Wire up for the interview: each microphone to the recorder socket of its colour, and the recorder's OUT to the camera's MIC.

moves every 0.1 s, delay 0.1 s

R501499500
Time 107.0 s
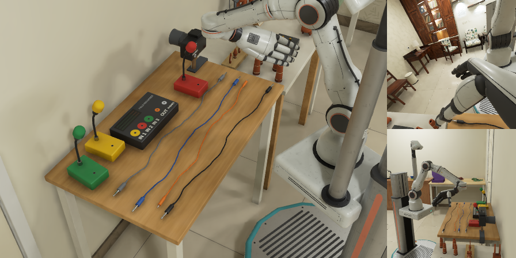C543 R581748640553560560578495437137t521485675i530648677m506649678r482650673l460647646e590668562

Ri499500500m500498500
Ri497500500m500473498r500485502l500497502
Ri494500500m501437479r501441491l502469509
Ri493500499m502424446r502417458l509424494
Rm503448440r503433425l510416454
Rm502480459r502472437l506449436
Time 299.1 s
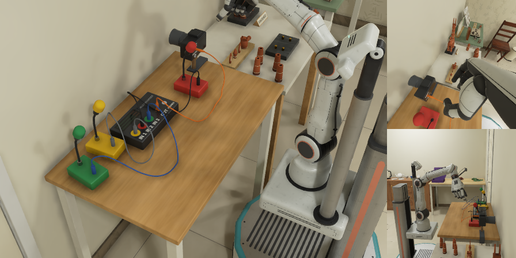C543 R531733665455589508549517586038t521526665i522607667m509562606r486557594l470556584e611711557

hold
hold
hold
hold
hold
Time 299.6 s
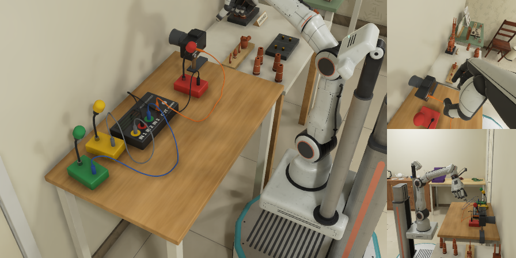C543 R531733665455589508549517586038t521526665i522607667m509562606r486557594l470556584e611711557

hold
hold
hold
hold
hold
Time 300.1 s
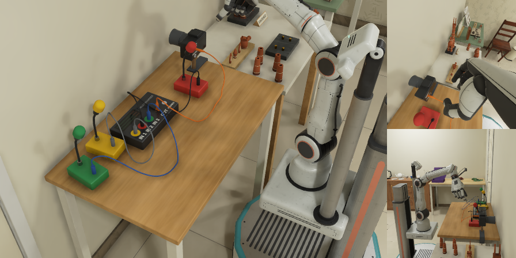C543 R531733665455589508549517585038t521526665i522607667m509562606r486557594l470556584e611711557

done
